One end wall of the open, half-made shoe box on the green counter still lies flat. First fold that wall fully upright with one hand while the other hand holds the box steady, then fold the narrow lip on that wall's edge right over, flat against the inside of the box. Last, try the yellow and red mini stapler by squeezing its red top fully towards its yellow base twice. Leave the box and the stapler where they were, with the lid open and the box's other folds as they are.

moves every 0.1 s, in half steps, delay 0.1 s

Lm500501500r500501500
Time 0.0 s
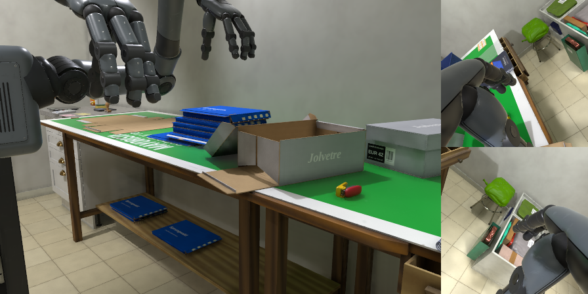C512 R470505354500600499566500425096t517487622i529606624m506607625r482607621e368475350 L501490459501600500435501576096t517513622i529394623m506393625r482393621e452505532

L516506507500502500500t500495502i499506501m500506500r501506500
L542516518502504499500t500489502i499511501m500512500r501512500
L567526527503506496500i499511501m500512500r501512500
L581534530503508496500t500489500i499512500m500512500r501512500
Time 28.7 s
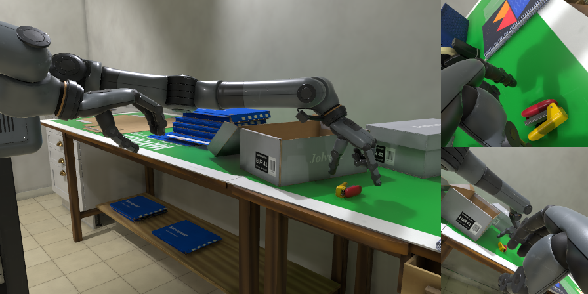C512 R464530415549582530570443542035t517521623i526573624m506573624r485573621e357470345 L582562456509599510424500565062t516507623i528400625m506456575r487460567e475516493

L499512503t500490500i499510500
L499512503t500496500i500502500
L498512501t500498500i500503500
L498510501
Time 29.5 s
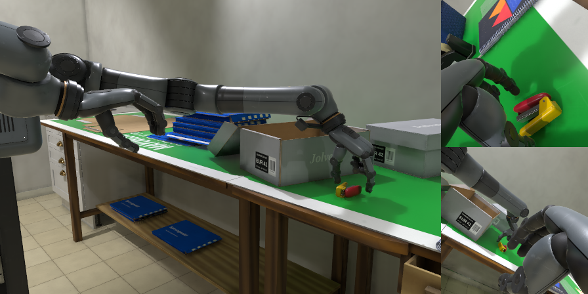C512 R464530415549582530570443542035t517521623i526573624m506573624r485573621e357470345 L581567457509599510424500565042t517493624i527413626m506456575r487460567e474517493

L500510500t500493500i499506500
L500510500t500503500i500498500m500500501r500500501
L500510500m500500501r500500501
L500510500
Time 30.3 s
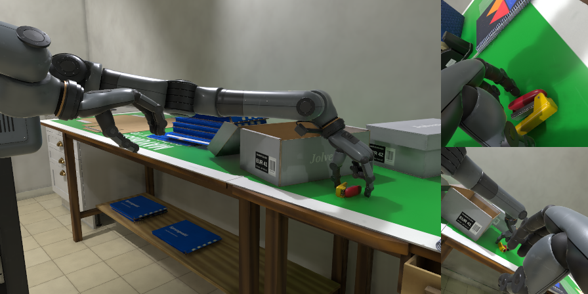C512 R464530415549582530570443542035t517521623i526573624m506573624r485573621e357470345 L582569457509599510424500565040t517492624i527415625m506456575r487460567e474519493

hold
hold
L497498499t500499500i500503501
L495496498500498500500t500497500i499506500r500500499
Lt501484499i499518499m500500497r500500498
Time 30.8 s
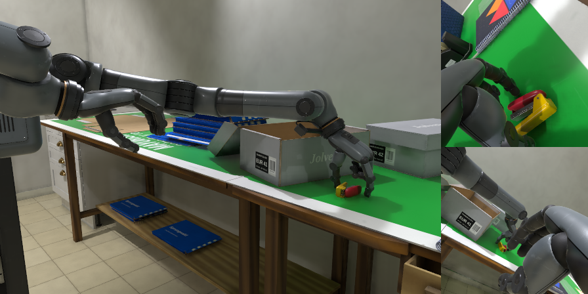C512 R464530415549582530570443542035t517521623i526573624m506573624r485573621e357470345 L581569457509599511424500565039t517492624i527416625m506456575r487460567e474519493

Lt500498500i500503500m500500499r500500499
Lt500499500i500504500m500500501r500500501
Lt500498500i500505500m500500501r500500501
Lt501479496i498523494m500500498r500500498
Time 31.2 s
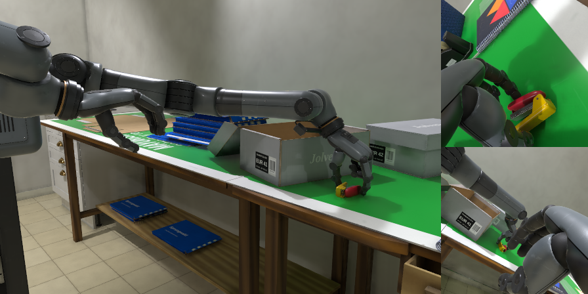C512 R464530415549582530570443542035t517521623i526573624m506573624r485573621e357470345 L581569457509599511424500565030t517486624i526424625m506456575r487460566e474519494

Lt500500499i500501500m500499500r500500501
Lt500494499i499505499r500501500
Lt502481496i499517495m500500499r500500498
Lt504464489i497533486m500500497
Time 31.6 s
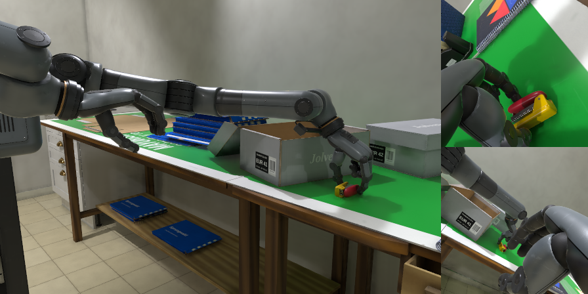C512 R464530415549582530570443542035t517521623i526573624m506573624r485573621e357470345 L581569457509599511424500565020t517480623i525432624m506456574r487460566e474519494

L499500498t504465487i497531484r500500497
L499504498t506462485i497535482m500500497r500500497
L500510500m500500497
L502514499t510464486m500500497r500500497
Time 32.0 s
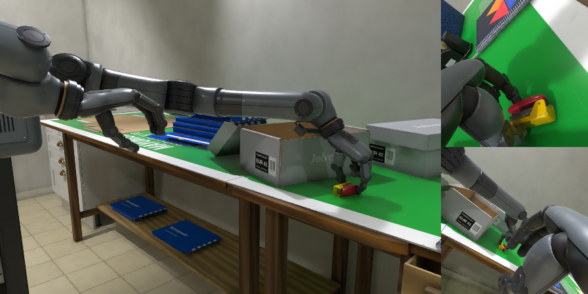C512 R464530415549582530570443542035t517521623i526573624m506573624r485573621e357470345 L581570457509599511424500565010t512473622i525438623m506456570r487460562e474519494

L502518499t511464485i497534482m500500497r500500497
hold
Lt512462484i497532483m500500497r500499498
hold
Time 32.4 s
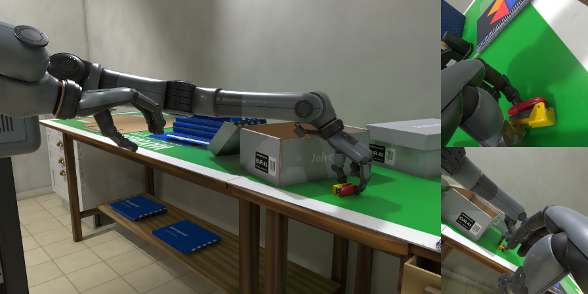C512 R463530415549582530570442542035t517521623i526573624m506573624r485573621e357470345 L581570457510599510424501565011t511474622i525439623m506456567r487460559e474519493

L500518500
L500516500t510471490i498525488m500500498r500499499
L500506500501494502500t503490498i499509497m500499500r500500499
L502496499501490502500t500501500i500499500m500500501r500501500
L502494499503492501500t500501500r500501501
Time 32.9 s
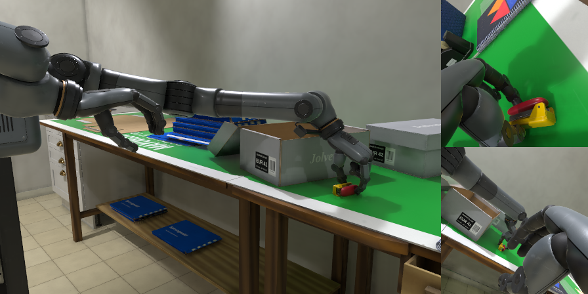C512 R463530415549582530570442542035t517521623i526573624m506573624r485573621e357470345 L581570457509599510422501563011t511475622i525439623m506455564r487458557e474519493

L500494500t500501500i500499500
Lt501500500i500500499
Lt502504500i500496500m500500502r500500501
Lt505509500i501487501m500501505r500500504
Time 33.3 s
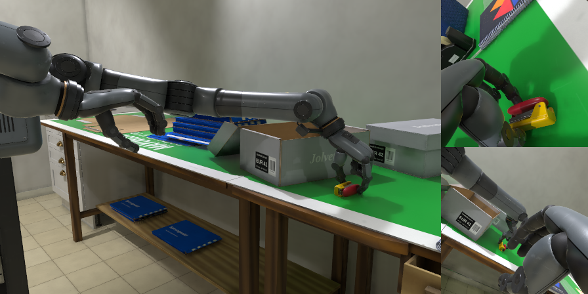C512 R464530415549582530570443542035t517521623i526573624m506573624r485573621e357470345 L581569457508599512420500560017t510479623i525435624m506456566r487459558e474519494

Lt507513500i502480501m500500506r500501506
Lt507511500i502481500m500500506r500501506
Lt503504501i501493500m500500504r500500504
Lt500499501i500502500
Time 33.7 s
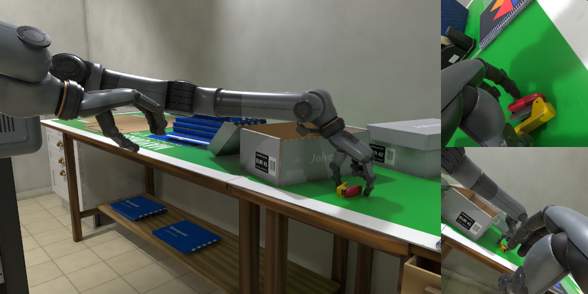C512 R464530415549582530570443542035t517521623i526573624m506573624r485573621e357470345 L581569457508599512420500560039t517491623i527416625m506456572r487460564e474519494

Lm500500501r500499501
Lt499498500m500500501r500500501
hold
Lt500499500
hold
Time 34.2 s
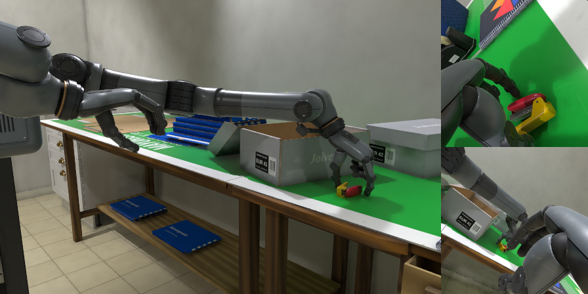C512 R464530415549582530570443542035t517521623i526573624m506573624r485573621e357470345 L581569457508599512420500560036t517489624i527418625m506456575r487460567e474519494

Lt500501500i500502500
L499500503499506498500t500501500i500500501
L500500504499510498500t500499500i500503500
L502500503t500496500i499505500
L500500500498502501500
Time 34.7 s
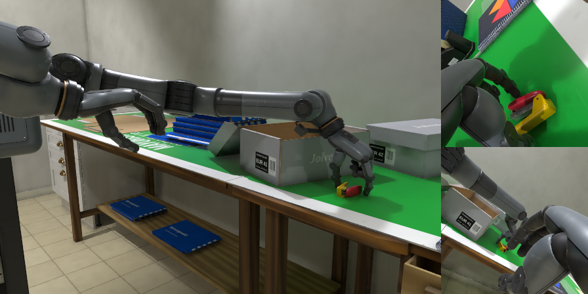C512 R464530415549582530570443542035t517521623i526573624m506573624r485573621e357470345 L581569457510599511423501564035t517489624i527420625m506456575r487460567e474519494

Lt500496500i499505500
Lt500496500i499505500
Li499505500
Lt500496500i499505500
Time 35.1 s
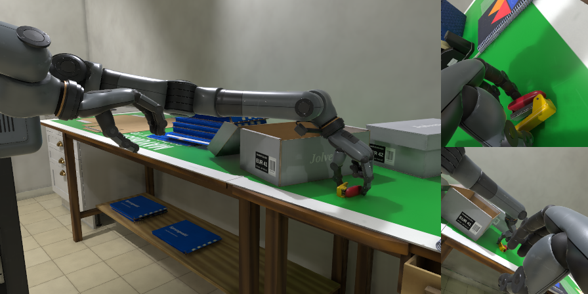C512 R464530415549582530570443542035t517521623i526573624m506573624r485573621e357470345 L581569457509599510423501564027t517485624i526426625m506456575r487460567e474519494

Lt500496500i499505500
Lt501492499i500507498
Lt502477495i498521493m500500497r500500498
Lt503465488i497532485r500500497
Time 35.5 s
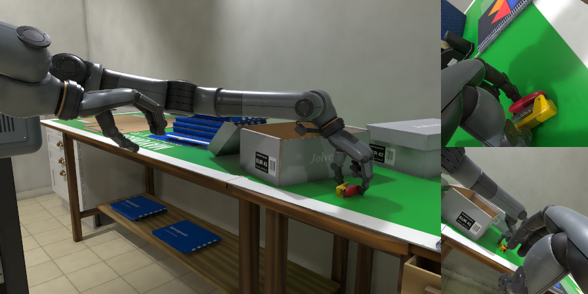C512 R464530415549582530570443542035t517521623i526573624m506573624r485573621e357470345 L581569457509599510423501564019t517480623i525432624m506456575r487460566e474519494

Lt503465487i497532485m500500497
L500500500t505464486i497534483m500500497r500500497
L500506500t508465486i497534483m500500497r500500497
L500510500t511465486m500500497
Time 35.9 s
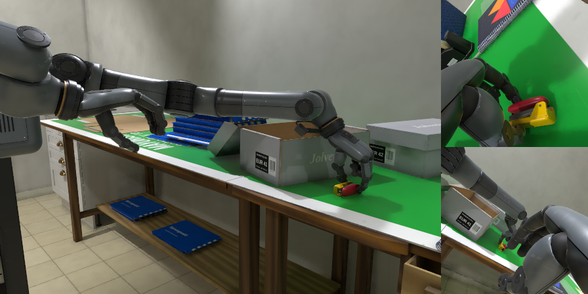C512 R464530415549582530570443542035t517521623i526573624m506573624r485573621e357470345 L581569457509599510423501564010t511473622i525437623m506456571r487460563e474519494

L502514499t512464486i497533483m500500497r500500497
L502518499t512467488i497530486m500500497
Lt513463485i497533483m500500497r500499497
L502518499t513462484m500500497
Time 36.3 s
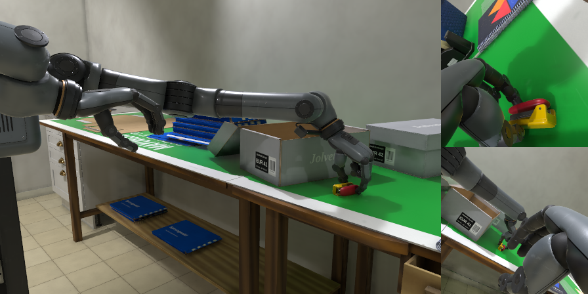C512 R463530415549582530570442542035t517521623i526573624m506573624r485573621e357470345 L582570457510599510423502564010t510474622i525439623m506456567r487460559e474519492

Lt514462484r500499498
Lt514462484m500499498r500499499
L500516500t511471490i498525488
L500506500502494503500t503490498i499509497m500500501
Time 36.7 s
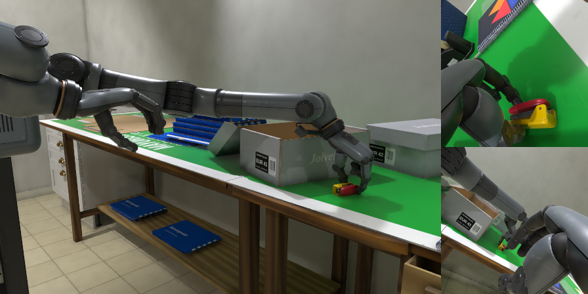C512 R463530415549582530570442542035t517521623i526573624m506573624r485573621e357470345 L582570457510599510423502564010t511474622i525439623m506456564r487458557e474519492

L502496499502490503500t500501500i500499500r500501501
L502494499503492501500t500501500
Lt500501500i500499500
Lt501500499i500500499
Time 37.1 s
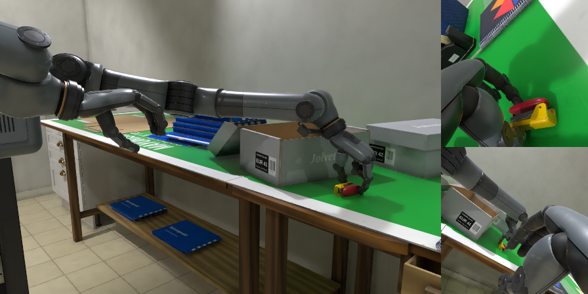C512 R464531415549582530570443542035t517521623i526573624m506573624r485573621e357470345 L582569457508599512420499560016t510478623i525436624m506456565r487459558e474519493

Lt502503500i500496500m500500501r500500501
Lt505509500i501487500m500501505r500500505
Lt507513501i502480501m500501507r500501506
Lt508512501i502481500m500500506r500501506
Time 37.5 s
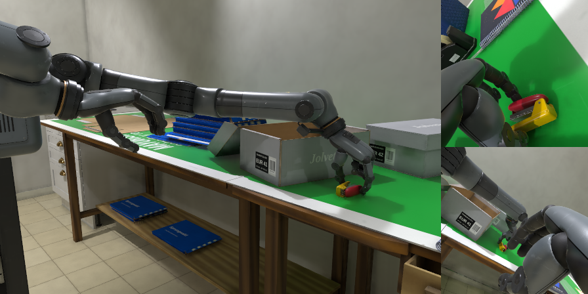C512 R464530415549582530570443542035t517521623i526573624m506573624r485573621e357470345 L582569457508599512420500560026t513484623i526427624m506457568r487460561e474519493

Lt504505500i501492500m500499505r500500504
Lt500499500i500502500
L500496500t499500500i500501500
L500472500m500500501r500500501
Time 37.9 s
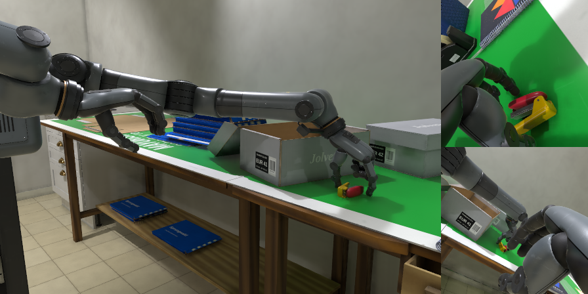C512 R464530415549582530570443542035t517521623i526573624m506573624r485573621e357470345 L582569457508599512420500560039t517491623i527416625m506456574r487460566e474519493

L497442499i500499500
L495414496
L491400491
L486394483
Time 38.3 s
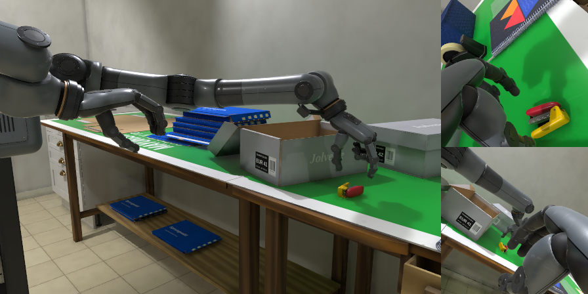C512 R464530415549582530570443542035t517521623i526573624m506573624r485573621e357470345 L581555456509599512420500560040t517492623i527415625m506456575r487460567e475515494

L481398474
L478420469e498468505
L477442471
L486470483
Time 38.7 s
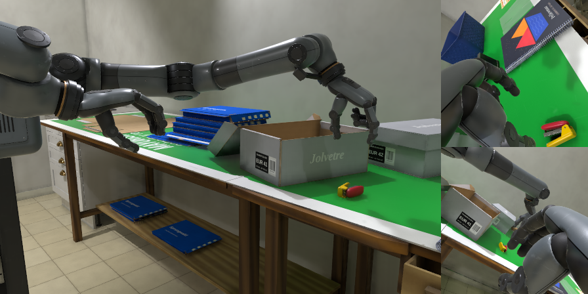C512 R464530415549582530570443542035t517521623i526573624m506573624r485573621e357470345 L577535451509599512420500560040t517492623i527415625m506456575r487460567e475507496

hold
hold
hold
hold
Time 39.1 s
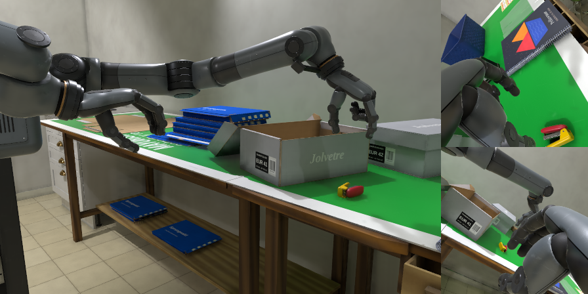C512 R464530415549582530570443542035t517521623i526573624m506573624r485573621e357470345 L576533449508599512420500560040t517492623i527415625m506456575r487460567e475506496

hold
hold
hold
hold
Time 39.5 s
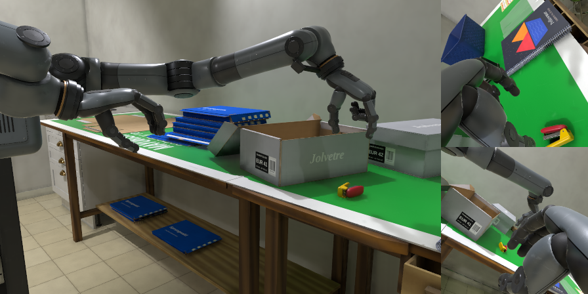C512 R464530415549582530570443542035t517521623i526573624m506573624r485573621e357470345 L576533449508599512420500560040t517492623i527415625m506456575r487460567e475506496

hold
hold
hold
hold
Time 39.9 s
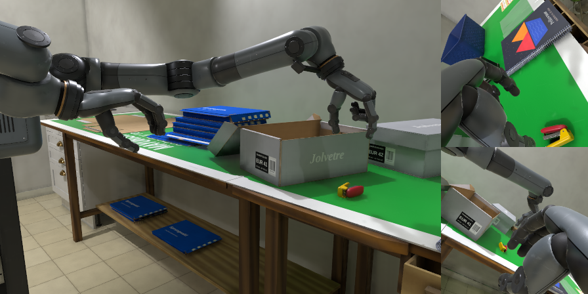C512 R464530415549582530570443542035t517521623i526573624m506573624r485573621e357470345 L576533449508599512420500560040t517492623i527415625m506456575r487460567e475506496

done
